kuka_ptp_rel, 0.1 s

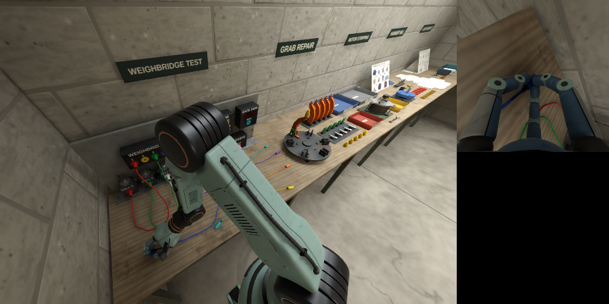R joints -23 40 130 -69 -46 66, 329 335 894, 4 76 -65, 88 29 38, 9, tips 0 -14 147, 7 4 144, -11 11 147. Torso joints 310. Base. Camera 40 168 1567, 62 -38 -69, -52 -85 0

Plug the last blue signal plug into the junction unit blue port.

PTP_REL {A1 -0.17, A2 1.09, A3 -0.44, A4 0.77, A5 -0.23, A6 -0.87}
GRIP(0.0)
SET_thumb({thumb_x 0.0, thumb_y -1.6, thumb_z 1.1})
SET_middle({middle_x -0.7, middle_y 0.2, middle_z 1.1})
